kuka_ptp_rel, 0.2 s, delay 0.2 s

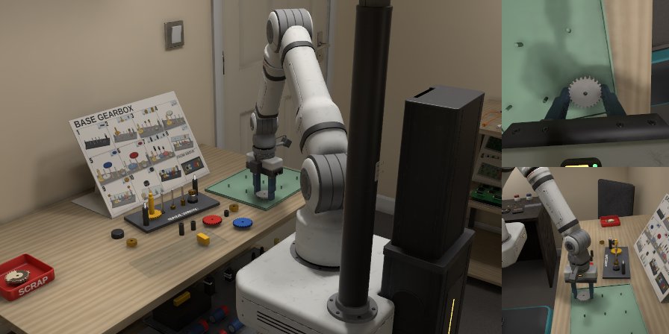R joints 39 46 102 0 32 60, 482 -337 784, -1 0 -100, -99 15 1, 49. Torso joints 480. Base. Camera -466 941 1511, 57 -73 -37, -79 -61 0

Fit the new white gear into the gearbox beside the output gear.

PTP_REL {A1 0.00, A2 -0.92, A3 0.17, A4 0.00, A5 0.74, A6 -0.01}
GRIP(39.4)
